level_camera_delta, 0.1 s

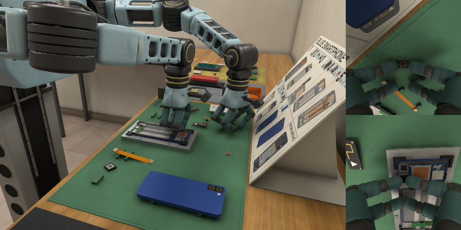R 15 334 616, 0 100 -1, -34 -1 -94, 3, tips 19 -8 109, 19 11 110, -19 6 107, -19 -6 107. L 185 353 662, 0 100 0, -84 0 -55, 15, tips 19 15 109, 19 -16 109, -19 -16 109, -19 16 109. Base. Camera 349, 1 42 91, 100 -2 0

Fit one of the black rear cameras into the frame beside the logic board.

R500501500500500500498t500506496i500490493m500495496r500505496 L500501500500500500499t500500500i500500500m500500500r500500501
